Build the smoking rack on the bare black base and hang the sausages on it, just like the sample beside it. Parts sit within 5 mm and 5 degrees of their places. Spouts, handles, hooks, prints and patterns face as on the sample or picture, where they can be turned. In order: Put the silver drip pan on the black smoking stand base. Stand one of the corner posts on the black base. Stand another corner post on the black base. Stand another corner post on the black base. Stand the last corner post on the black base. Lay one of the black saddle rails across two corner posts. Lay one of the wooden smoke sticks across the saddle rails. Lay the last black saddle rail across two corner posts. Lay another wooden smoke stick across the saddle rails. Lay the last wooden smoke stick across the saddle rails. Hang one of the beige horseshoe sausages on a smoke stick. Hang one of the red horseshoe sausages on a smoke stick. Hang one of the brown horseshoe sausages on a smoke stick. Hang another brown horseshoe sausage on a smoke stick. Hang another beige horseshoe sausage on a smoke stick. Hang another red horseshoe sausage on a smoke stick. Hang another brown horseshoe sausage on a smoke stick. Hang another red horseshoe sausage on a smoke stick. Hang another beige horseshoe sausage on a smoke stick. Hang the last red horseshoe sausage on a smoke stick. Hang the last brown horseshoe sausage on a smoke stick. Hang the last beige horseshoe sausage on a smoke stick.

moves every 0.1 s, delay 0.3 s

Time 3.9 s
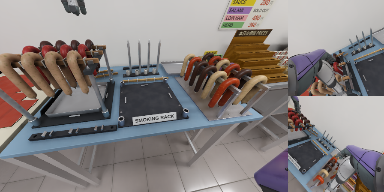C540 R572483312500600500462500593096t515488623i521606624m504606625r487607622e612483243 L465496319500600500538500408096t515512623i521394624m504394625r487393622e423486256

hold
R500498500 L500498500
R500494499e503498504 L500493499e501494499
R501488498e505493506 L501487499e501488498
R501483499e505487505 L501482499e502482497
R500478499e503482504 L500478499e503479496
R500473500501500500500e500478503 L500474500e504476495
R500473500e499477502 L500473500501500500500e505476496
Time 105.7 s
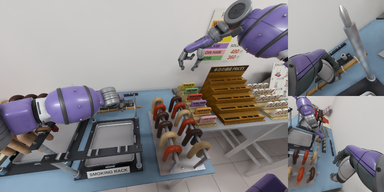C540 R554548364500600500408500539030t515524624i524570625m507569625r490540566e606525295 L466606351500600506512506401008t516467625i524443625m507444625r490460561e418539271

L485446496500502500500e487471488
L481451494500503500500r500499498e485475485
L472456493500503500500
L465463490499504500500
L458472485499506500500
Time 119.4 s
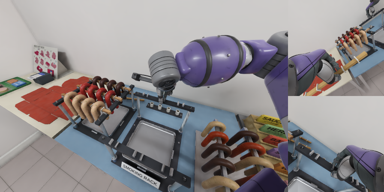C540 R521573333503600503540496592014t515531625i524560626m507560625r490542556e585518310 L368548290502600505461505408008t515467624i524444625m506445625r489457556e381524202

R500500500t502513496i499494498m499493497
Rt501500500i500499500m500499500
Rt500499500i500501500m500501500
Rt500499500i500502500m500502500
Rt500499500i500503500m500503500
Rt500498500i500503500m500503500
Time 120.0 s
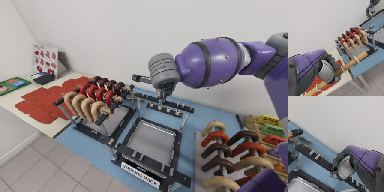C540 R521574333503600503540496592017t515528625i524560626m507560626r490542556e585519310 L368548290502600505461505408008t515467624i524444625m506445625r489457556e381524202

Rt500494500i500507500m500507500r500499504
Rt500496500r500498506
Rr500498507
Rt500501500m499501500r500499506
Ri499500500
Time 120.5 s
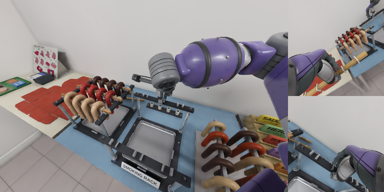C540 R521574333503600503540496592028t515524625i524567626m507567626r490542558e585519310 L368548290502600505461505408008t515467624i524444625m506445625r489457556e381524202

hold
R500492500r500500501 L508501500500503500500
R500479500500499500500 L523502501500507500500
R502473501500495500500 L538503502500512500500
R504479502500488500500 L547504502500515500500
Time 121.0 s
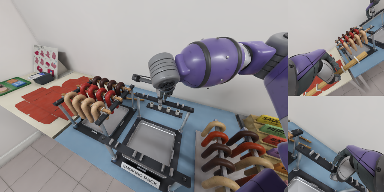C540 R521574333504600503540496592030t515524625i523569626m506569626r490540565e585519310 L369548290502600505461505408008t515467624i524444625m506445625r489457556e381524202

R504487503500484500500 L552505502500517500500
R504490504500482501500 L555504502500518500500
R506493505499482501500 L554504502500518499500e499498510
R507493507499482500500 L555503503500518499500e500496514
R510492510500482500500 L555503503500518500500e500495518
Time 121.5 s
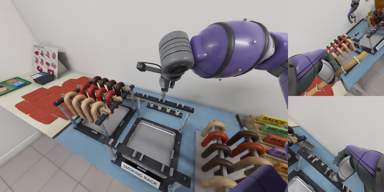C540 R522563334503600503526496597030t515524625i523569626m506569626r490540566e590516306 L389550291503600504442505419008t515467624i524444625m506445625r489457556e381525202

R514491514500482501500 L554503502500518500500
R517491516499482501500 L554502502500518499500
R518492516499481500500 L554502503500518499500
R517493515500482500500 L553503503500517499500
R516493515500482500500 L554504502500518500500e507496533
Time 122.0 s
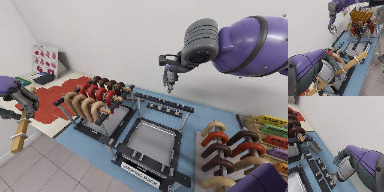C540 R528559339501600503489497599030t515524625i523569626m506569626r490540566e603520297 L421552292504600503416505446008t515467624i524444625m506445625r489457556e381524210

R515493514500482500500 L553504502500517500500e510496536
R516493515500482500500 L554505503500518500500e514496541
R516493515500482500500 L553506503500518499500e517499542
R515493514499482500500 L553506503500517499500e520499542
R515494514499482500500 L553507503500517499500e524501543
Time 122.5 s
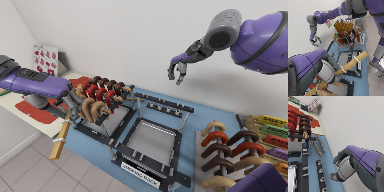C540 R537555347500600502456498590030t515524625i523569626m506569626r490540566e611524288 L450554294505600501403505476008t515467624i524444625m506445625r489457556e385522228

R515494514500481500500 L554509502500518500500e529500544
R515494514500482500500 L553510502500517500500
R515493514500482500500 L553511502500517500500
R515494514500482499500 L552512503500517499500e539506538
R515495514500482499500 L550513503500516499500e541505534
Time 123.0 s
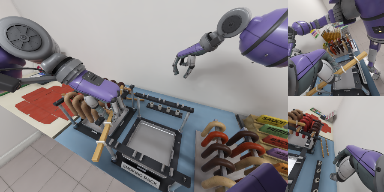C540 R545551355499600501429499570030t515524625i523569626m506569626r490540566e612525287 L479558296505600499401505509008t515467624i524444625m506445625r489457556e396522252

R513496513500483500500 L541513502500513500500
R511497511500486500500 L527513501501509500500
R507499507500491499500 L514510500501505499500
R502500502500496499500
R500500500 L500501500
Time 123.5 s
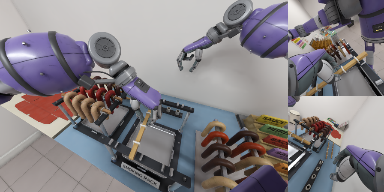C540 R552548362499600500410499544030t515524625i523569626m506569626r490540566e608523292 L504564297504600497407505536008t515467624i524444625m506445625r489457556e417525271

L500500500
R500500500500500500500
R500500500e500497499 L500500500
Re501497498 L500501499501501501500
L500502499502502502500
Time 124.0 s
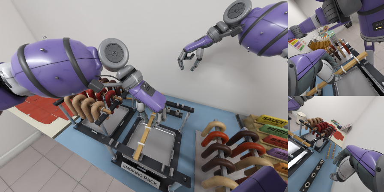C540 R554548364500600500408500539030t515524625i523569626m506569626r490540566e606522294 L507567297505600498408506539008t515467624i524444625m506445625r489457556e421527274

L501503499502502502500
L501502499502502501500
L500501499
L500502499501501500500
L500504500
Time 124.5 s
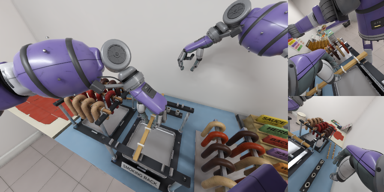C540 R554548364500600500408500539030t515524625i523569626m506569626r490540566e606522294 L507568297503600500409503541008t515467624i524444625m506445625r489457556e421526274

L500505500
L500505500
L500505500
L500505500
L500505500
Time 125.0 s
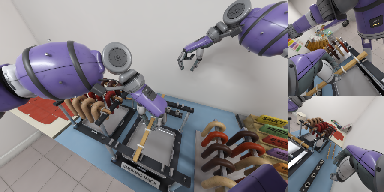C540 R554548364500600500408500539030t515524625i523569626m506569626r490540566e606522294 L507570297503600501410502543008t515467624i524444625m506445625r489457556e421527274

L500505500
L500504500
hold
hold
Lt500494498i500502499m500504498
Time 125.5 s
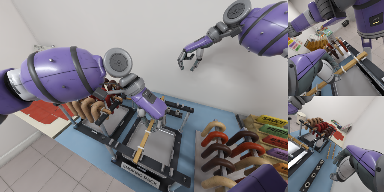C540 R554548364500600500408500539030t515524625i523569626m506569626r490540566e606522294 L507572297503600501410502543008t515467624i524444625m506445625r489457556e421529274

Lt500498500i500501500m500501500
Lt500501500i500499500m500499500
Lt500501500i500498500
L500500500t500502500i500498500m500498500
Lt500502500i500497500m500497500
Lt500505500i500493500m500493500r500501502
Lt500507500i500490500m500489500r500501505
Lt500505500r501503506
Lt500502500i500495500r501502506
Lm500498500r500501505
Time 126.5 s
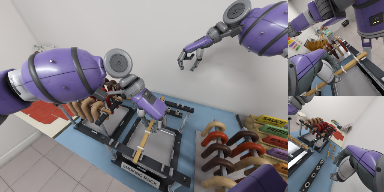C540 R554548364500600500408500539030t515524625i523569626m506569626r490540566e606522294 L507573297503600501410502543014t515470625i524441625m506441625r489457556e421529274

hold
R499502501500501500500 L500498500r500500502
R493509504499505500500 L499488500
R485517507497509499500 L497477500500499500500e498484498
R479523509496513499500 L484475499500494500500
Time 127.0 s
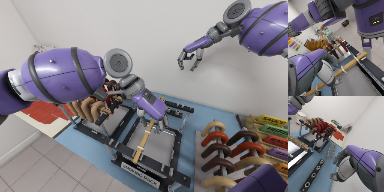C540 R554548364500600500408500539030t515524625i523569626m506569626r490540566e606522294 L507573297503600501410502543030t515476625i524431625m506431625r490460565e421529274

R474528511495516499500 L469477498500489501500
R472530511495517500500 L456482497500486500500
R472530512495518500500 L450486497500484500500e457494465
R473530512495518501500e486500513 L448490497499482500500e459494461
R474529512495517501500 L449491496499482501500e464496460
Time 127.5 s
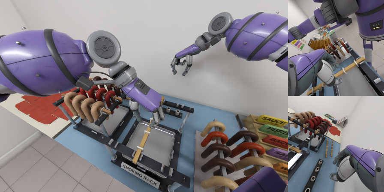C540 R545558367501600494417504555030t515524625i523569626m506569626r490540566e603523297 L500563296502600501406501535030t515476625i524431625m506431625r490460566e415523270

R474529512496517501500 L448492497499482501500e467498458
R473531512495518501500 L447494497499482501500e470500456
R474529512496518502500 L447494497500483501500e475501457
R474529512496518503500 L447493497500483501500e479500457
R476530511496517503500 L448495497499483500500e483502459
